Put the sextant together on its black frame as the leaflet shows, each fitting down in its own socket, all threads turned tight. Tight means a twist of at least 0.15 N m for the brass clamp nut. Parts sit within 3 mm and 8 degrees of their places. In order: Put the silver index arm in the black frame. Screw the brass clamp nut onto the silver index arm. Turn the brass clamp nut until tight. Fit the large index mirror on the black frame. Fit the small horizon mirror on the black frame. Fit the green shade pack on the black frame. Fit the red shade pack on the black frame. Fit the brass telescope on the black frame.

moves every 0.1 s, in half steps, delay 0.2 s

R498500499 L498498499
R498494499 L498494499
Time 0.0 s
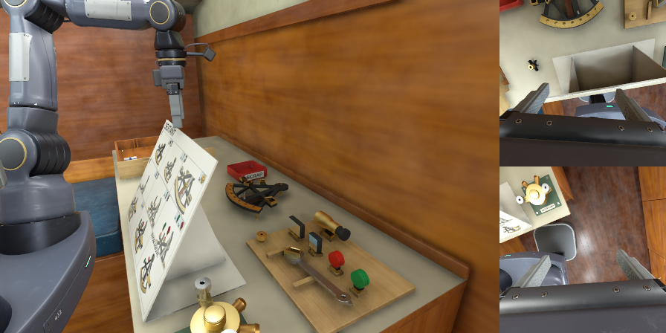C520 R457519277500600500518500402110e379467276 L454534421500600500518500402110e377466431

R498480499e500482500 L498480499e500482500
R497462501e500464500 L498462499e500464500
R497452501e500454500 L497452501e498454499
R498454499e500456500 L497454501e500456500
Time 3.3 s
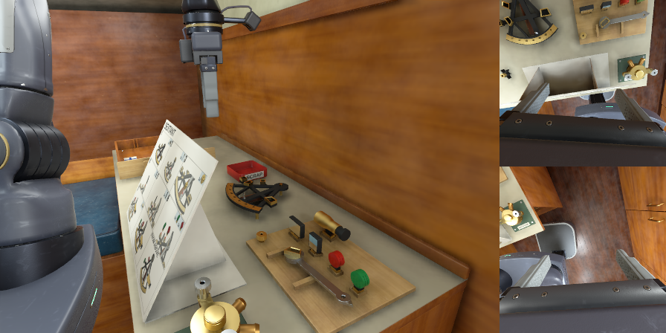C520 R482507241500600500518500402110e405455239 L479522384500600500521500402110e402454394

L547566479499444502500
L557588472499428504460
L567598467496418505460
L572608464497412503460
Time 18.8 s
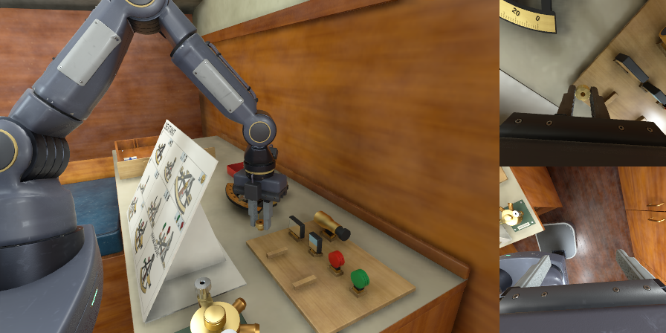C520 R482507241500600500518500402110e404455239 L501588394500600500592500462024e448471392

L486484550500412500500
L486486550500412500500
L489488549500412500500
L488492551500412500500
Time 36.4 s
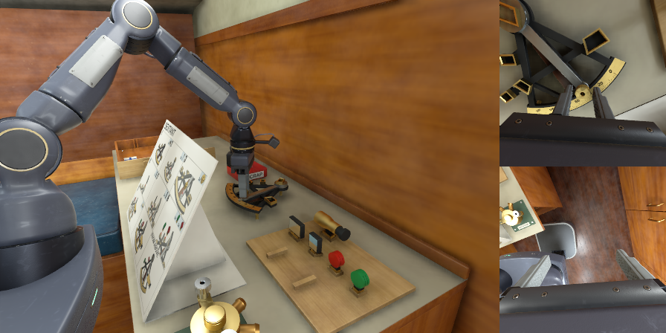C520 R483507241500600500518500402110e404455239 L492590435500600500494500400033e435480419

L499498497500382500500
L499498497500384500500
L498498499500382500500
L498498499500384500500
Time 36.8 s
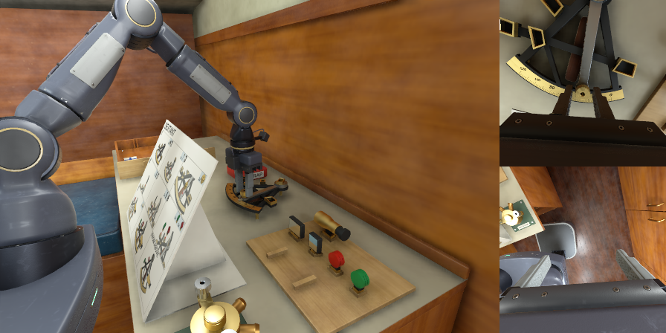C520 R483507241500600500518500402110e404455239 L492590436500600500571500430033e439478414

L498498499500380500500
L498500499500382500500
L498500499502382501500
L498498499502384501500
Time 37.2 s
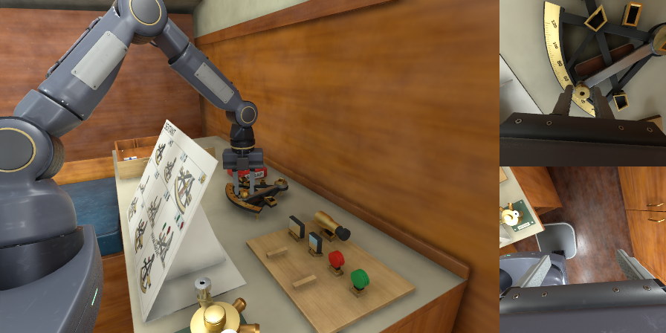C520 R482507241500600500518500402110e404455239 L492590436500600499598500519033e444476407

L498498499500382500500
L498500499500384500500e519502474
L498500499500380500500
L498498499500382500500
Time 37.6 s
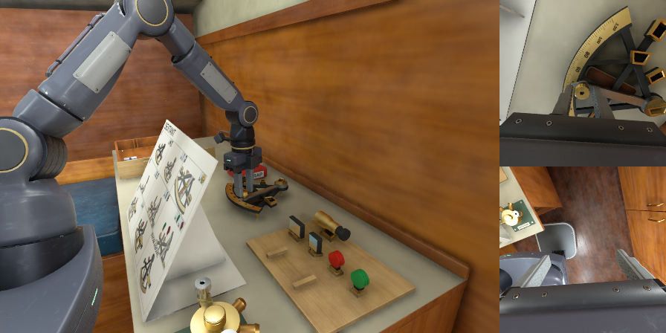C520 R483507241500600500518500402110e404455239 L492590436500600500559500581033e448476402

L498498499500380500500
L498498499500388500500
L498498499500430500500
L498498499502472501500
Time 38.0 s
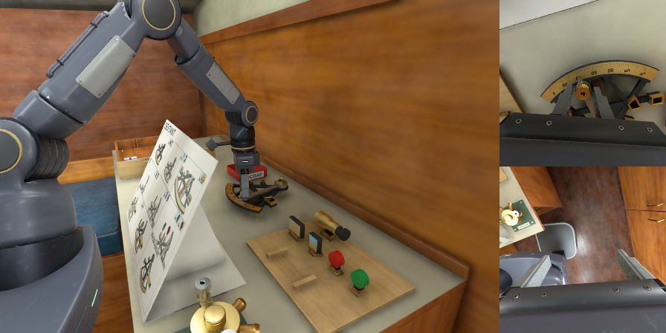C520 R483507241500600500518500402110e404455239 L492590436500600499467500594033e454477394

hold
hold
L498500499500502500467
hold
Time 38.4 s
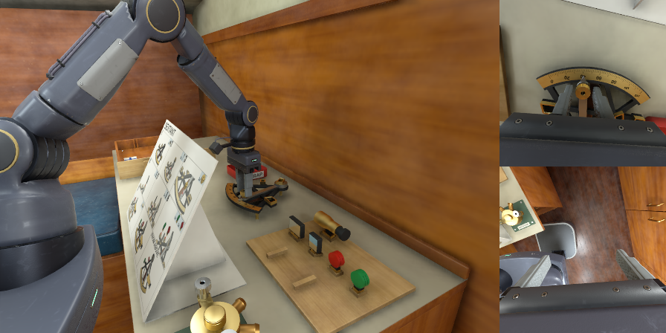C520 R482507241500600500518500402110e404455239 L492590436500600500447500585033e455477392

hold
hold
hold
hold
L498498499500506500500
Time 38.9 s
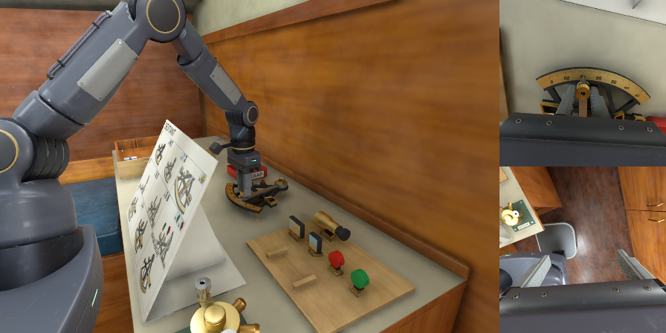C520 R482507241500600500518500402110e404455239 L492590436499600500448500585024e455477392

L498498499498546499500
L498498499498590499500
L498498499498612499500
L498498499498614499500
L498498499498616499500
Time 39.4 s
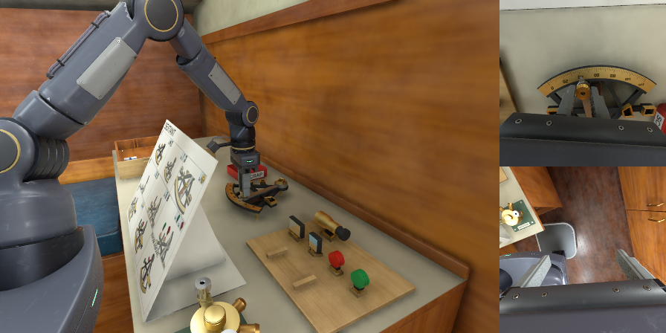C520 R483507241500600500518500402110e404455239 L492590436499600500478500597024e453477395

L498498499498616499500
L498498499498614499500
L498498499498616499500
L498498499500616500500
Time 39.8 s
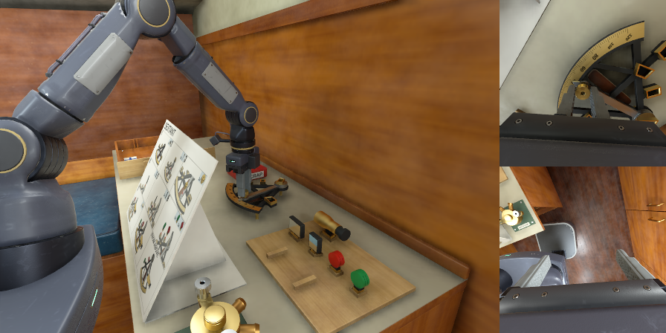C520 R482507241500600500518500402110e404455239 L492590435499600500557500582024e448476401

L498498499500618500500
L500498500500616500500
L499498502498616499500
L500498500498614499500
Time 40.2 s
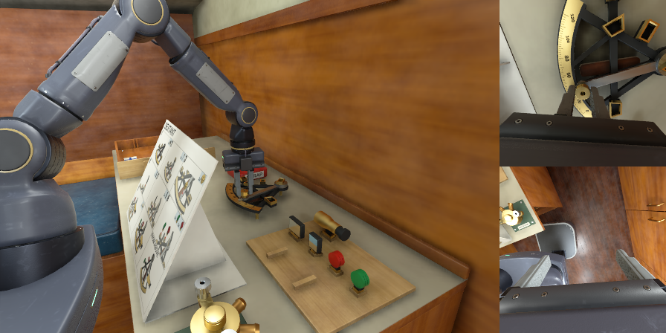C520 R482507241500600500518500402110e404455239 L492590435500600500600500501024e443476409

L500498500500616500500
L500498500501612498500
L500498500501616498500
L500498500501616498500
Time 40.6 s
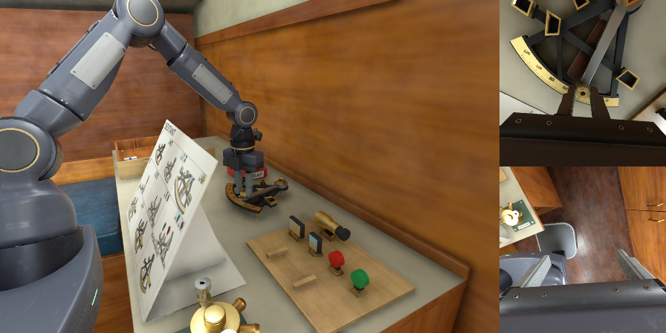C520 R482507241500600500518500402110e404455239 L492590435499600500568500427024e439478414

L500498500500614500500
L500498500500616500500
L500498500498614499500
L500498500498618499500
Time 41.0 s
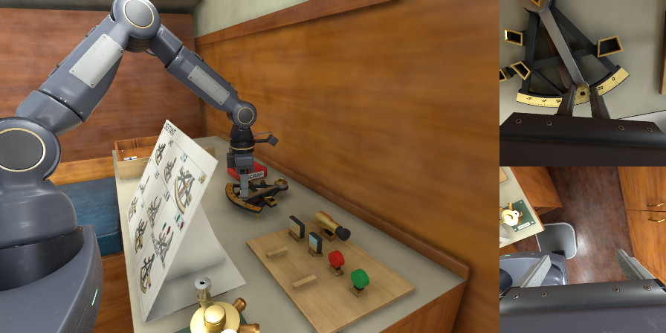C520 R482507241500600500518500402110e404455239 L492590435499600500501500400024e436479418

L500498500498616499500e480516529
L500496500501616498500
L501496498501614498500
L501496498500618500500
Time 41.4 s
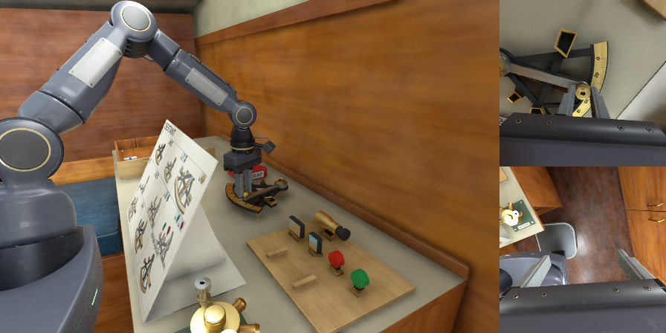C520 R483507241500600500518500402110e404455239 L492590436499600500426499432024e432482423

L501498498500610500500
L498498499498584499500
L498500499498556499500
L498500499500540500500
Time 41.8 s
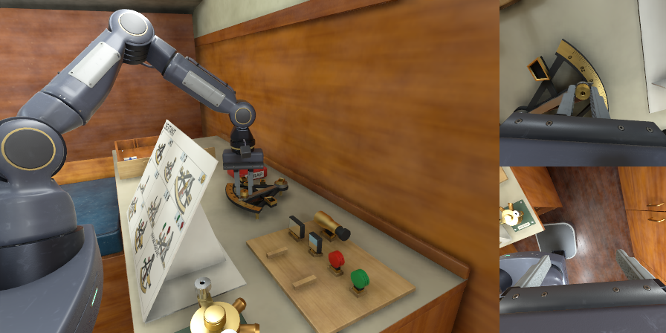C520 R482507241500600500518500402110e404455239 L492590436500600500401500516024e429486428

L498500499500538500500
L498500499500538500500
L498500499500538500500
L498500499500538500500
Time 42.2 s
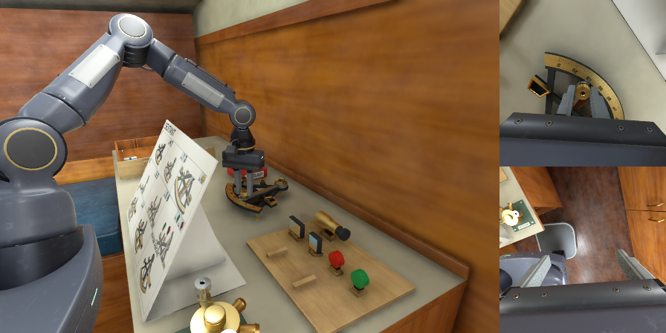C520 R482507241500600500518500402110e404455239 L492590436500600500409500542024e428487429

L498500499500538500500
L498500499500538500500
L498500499500536500500
L498500499501528498500
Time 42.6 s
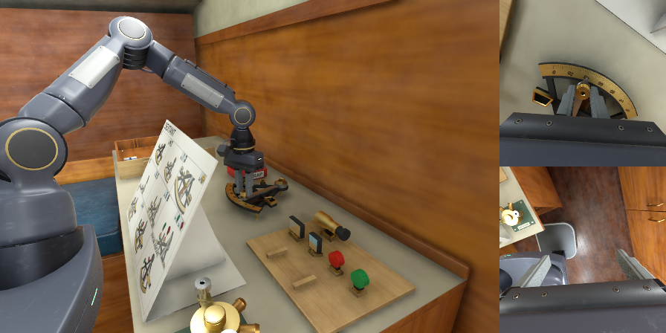C520 R482507241500600500518500402110e404455239 L492590436499600500427500568024e427488431

L498498499500496500500
hold
hold
hold
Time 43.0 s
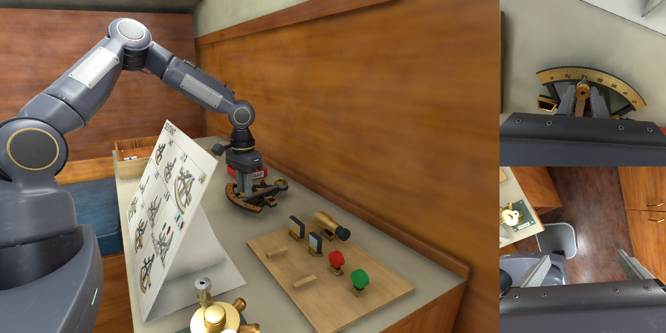C520 R482507241500600500518500402110e404455239 L492590436500600500435500576024e427488431

hold
L498498499500506500500
L498498499500512500500
hold
hold
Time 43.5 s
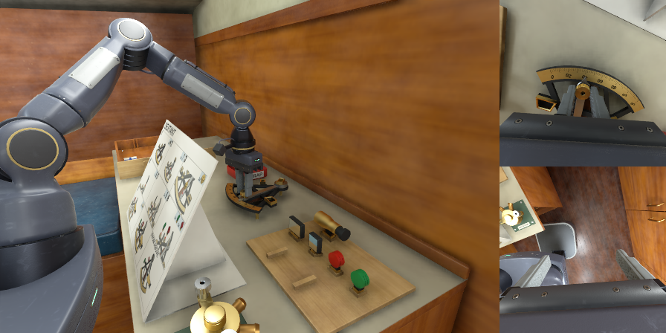C520 R483507241500600500518500402110e404455239 L492590436499600500435500576024e427488431

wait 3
L497498497
hold
L497498497500502500500
hold
hold
L497498497500508500500
L497498497500514500500
hold
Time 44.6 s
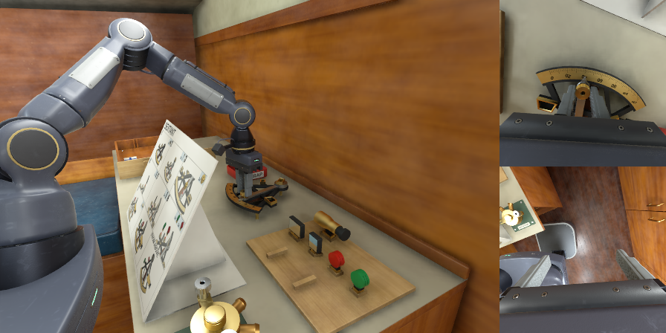C520 R483507241500600500518500402110e404455239 L492590436500600500437500577024e427488431

hold
L499498497500502500510
L499498497500502500509
hold
hold
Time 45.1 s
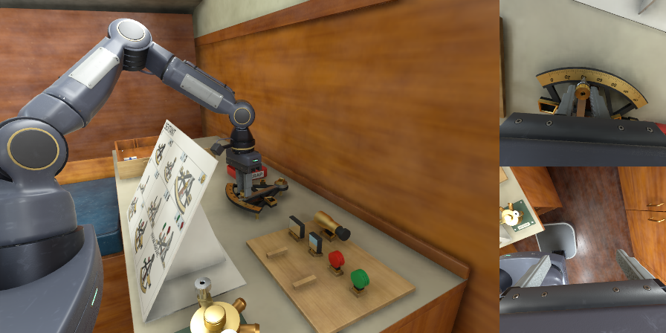C520 R482507241500600500518500402110e404455239 L492590435500600500441500581024e426488431

L498498499
hold
L498498499500492500500
L498498499500454500500
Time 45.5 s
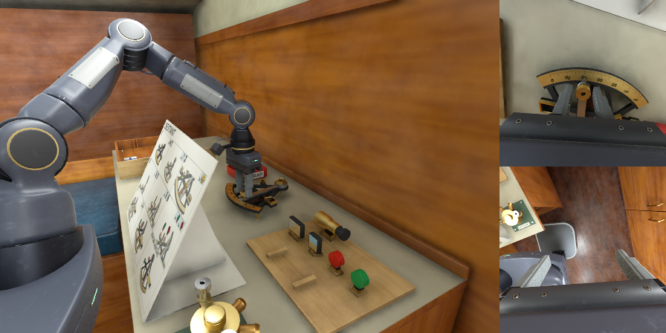C520 R482507241500600500518500402110e404455239 L492590435500600500442500581033e427488431

L498498499500412500500
L498498499502388501500
L498498499502384501500
L499498497500384500500
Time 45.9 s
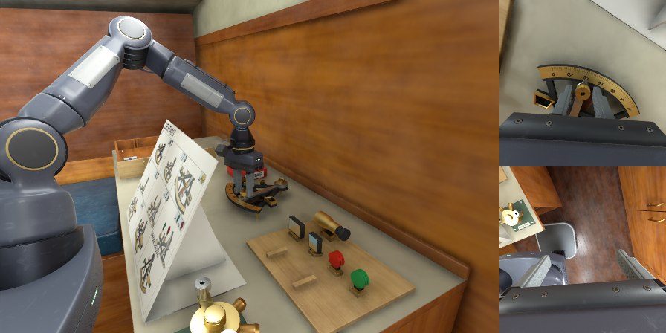C520 R482507241500600500518500402110e404455239 L492590435499600500414500550033e429486429

L498498499500386500500
L498498499500386500500
L498498499502384501500
L498498499502384501500e514490482
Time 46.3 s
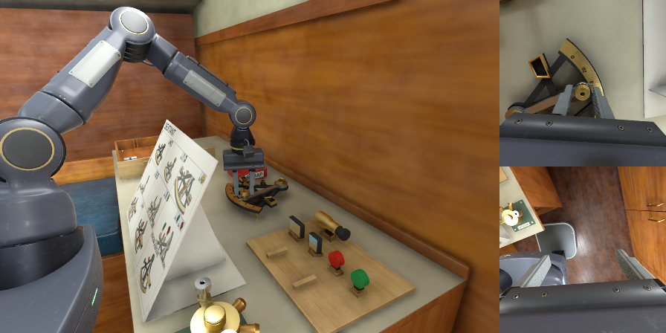C520 R482507241500600500518500402110e404455239 L492590435499600500405499469033e432483424

L499498497500394500500
L498500499500432500500
hold
L498498499500496500500
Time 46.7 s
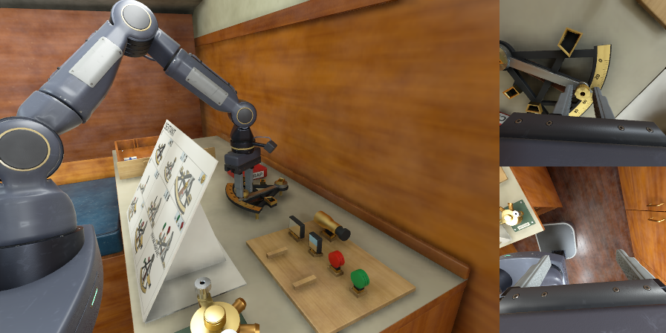C520 R483507241500600500518500402110e404455239 L492590435499600500448499414033e434481421

hold
L498498499500500500467
hold
hold
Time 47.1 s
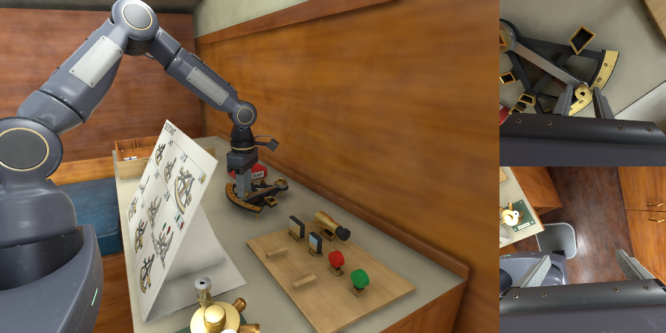C520 R482507241500600500518500402110e404455239 L492590435499600500459499409033e434481421

hold
hold
hold
L498498499500504500500
L498498499500518500500
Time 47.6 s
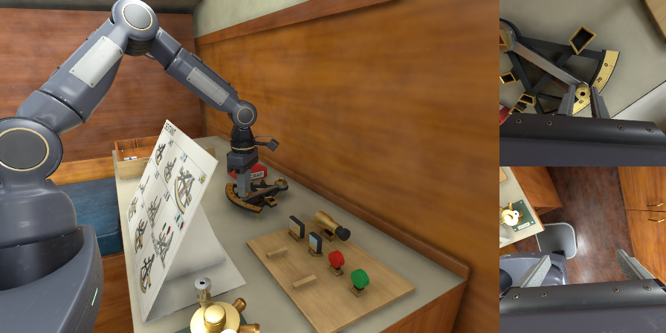C520 R482507241500600500518500402110e404455239 L492590435499600500459499409024e434481421

L498500499500530500500
L498500499500528500500
L498500499500520500500
L498500499500516500500
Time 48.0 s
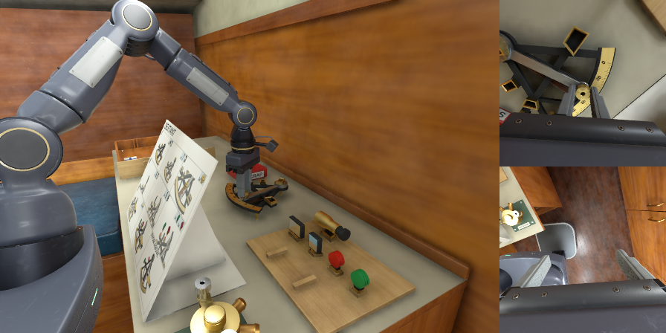C520 R482507241500600500518500402110e404455239 L492590435499600500446499416024e434481421

L499500497500514500500
L498498499500498500500
hold
hold
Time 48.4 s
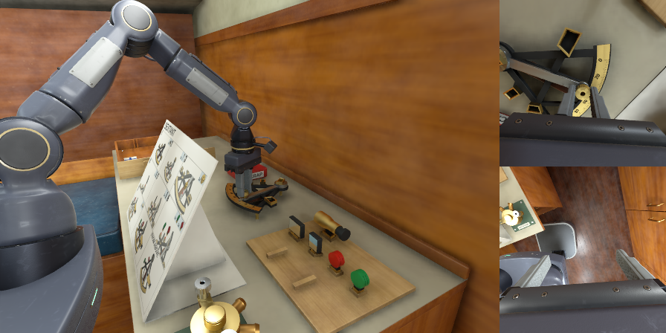C520 R482507241500600500518500402110e404455239 L492590435499600500439499421024e434481422

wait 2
L498498499500504500500
L498498499500510500500
L498498499500510500500
hold
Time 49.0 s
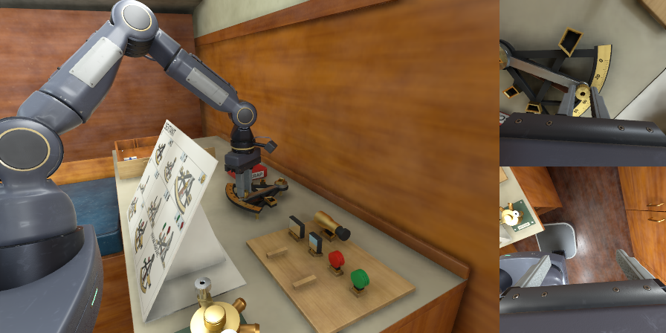C520 R483507241500600500518500402110e404455239 L492590435499600500441499419024e434481422

hold
L498498499500502500540
hold
hold
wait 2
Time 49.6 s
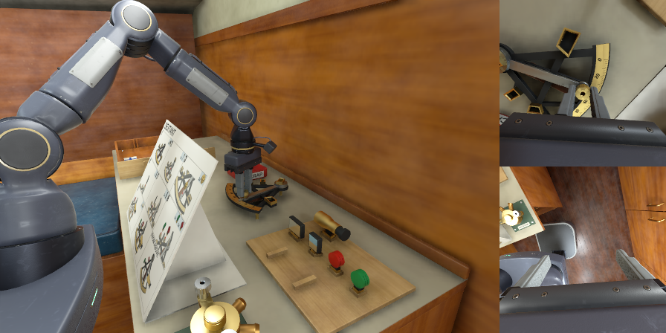C520 R482507241500600500518500402110e404455239 L492590435499600500438499422024e434481422

hold
hold
hold
hold
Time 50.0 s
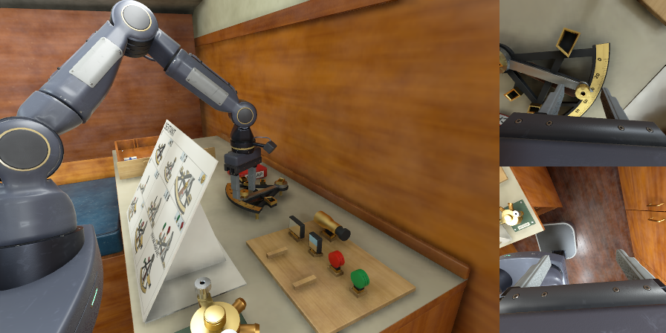C520 R482507241500600500518500402110e404455239 L492590435499600500438499422064e434481422

hold
L498482499
L502468494500496500500
L523460467499476497500
L544466434497454495500
L563476409496434492500
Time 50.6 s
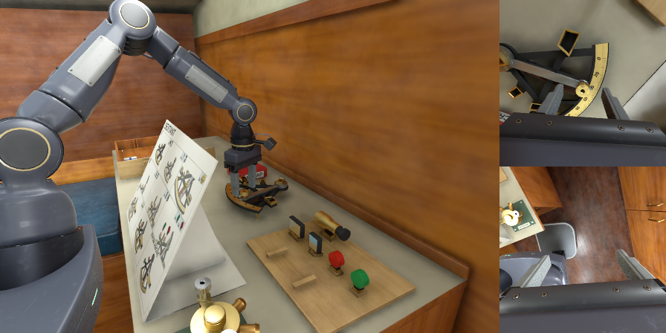C520 R482507241500600500518500402110e404455239 L492586435499600500440499420064e433479420

L576486394497422491500
L573494397499422491500
L569500404501426492500
L559504416501434492500
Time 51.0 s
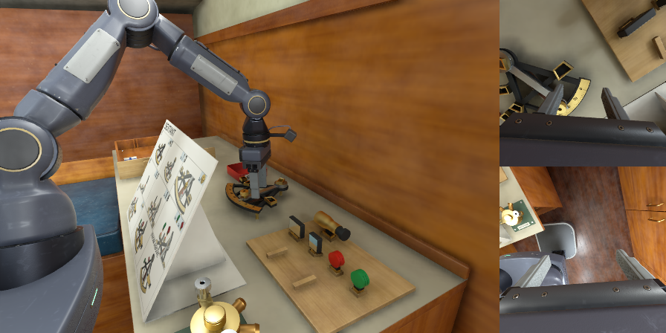C520 R483507241500600500518500402110e404455239 L506582415505600499484500401064e442476409

L550508430501444492500
L539510443500456494500
L531512457501466496500
L519514474501478496500
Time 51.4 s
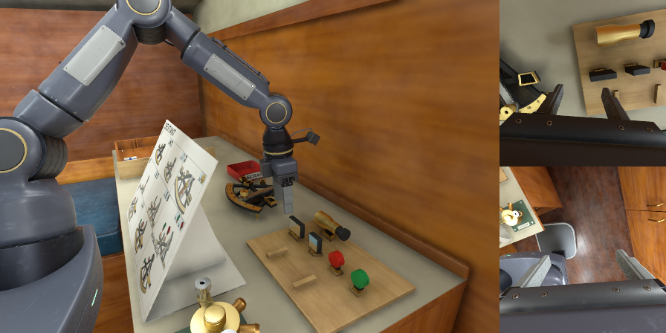C520 R483507241500600500518500402110e404455239 L519583399510599503529500404064e452477397

L509514484501486498500
L502508494
hold
hold
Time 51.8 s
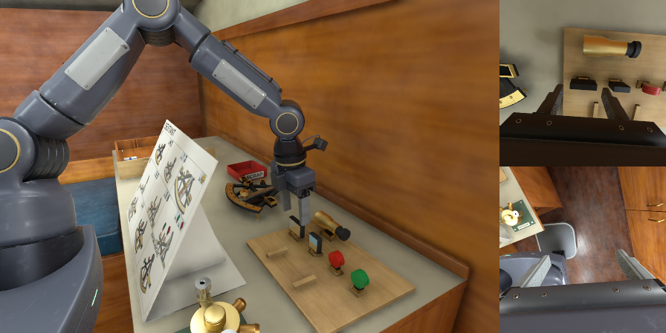C520 R483507241500600500518500402110e404455239 L523586393511599505543500410064e456478393

hold
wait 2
L499510502
L501522503
L501530503
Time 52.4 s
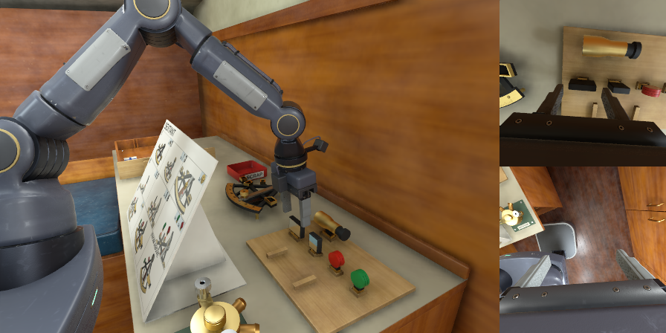C520 R483507241500600500518500402110e404455239 L523587393511599505543500410064e456478393

L501530503
L499526502
L499516502
L499506502
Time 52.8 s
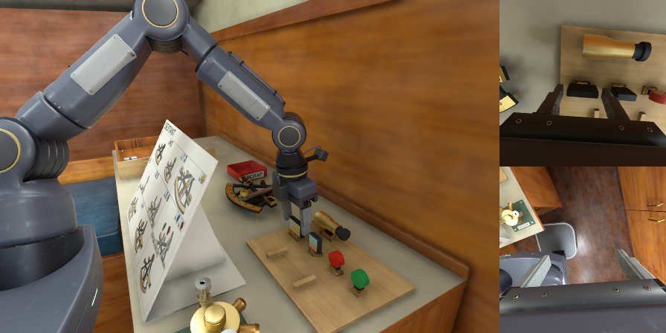C520 R483507241500600500518500402110e404455239 L523593394511599505543500410064e459482394

hold
L498500499
hold
hold
hold
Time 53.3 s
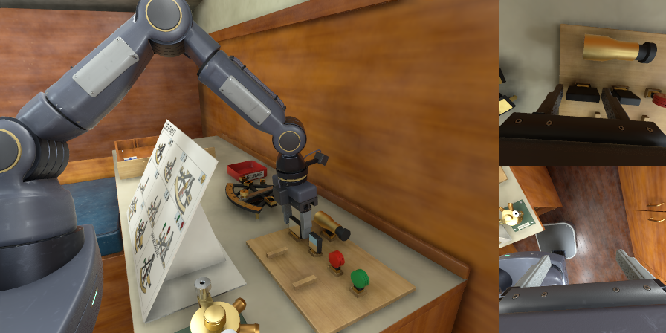C520 R483507241500600500518500402110e404455239 L524595394511599505543500410064e460483394

L498498499500500500460
L498498499500500500460
L498498499500500500460
L497498501
hold
L497498501500500500460
L498498499500500500490
